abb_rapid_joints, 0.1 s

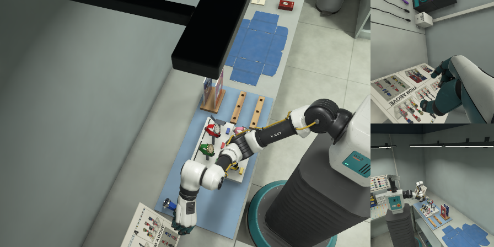R joints 31 35 105 48 -87 -53, 563 -380 279, 43 -33 -84, 57 82 -2, 34, tips 15 13 124, 15 80 125, 6 43 74, -10 40 66, -21 39 60. Torso joints 450. Base. Camera 677 -156 1397, -34 -36 -87, -63 77 -7
MoveAbsJ [31.5,35.5,104.9,47.5,-86.6,-53.2], vmax, fine, tool0;
g_MoveTo 34.0;
Set_thumb [14.9,12.8,124.5];
Set_index [15.0,80.4,125.5];
Set_middle [6.4,43.2,74.3];
Set_ring [-9.9,40.0,65.6];
Set_little [-21.5,39.1,59.8];
Set_torso [450.3];
Set_base [0.0,0.0,0.0];

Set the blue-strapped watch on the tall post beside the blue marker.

MoveAbsJ [30.7,38.4,101.1,51.3,-85.0,-48.3], vmax, fine, tool0;
g_MoveTo 35.5;
Set_thumb [14.9,11.8,124.5];
Set_index [15.1,80.5,125.5];
Set_middle [6.4,43.2,74.4];
Set_ring [-9.9,40.0,65.8];
Set_little [-20.9,39.1,59.0];
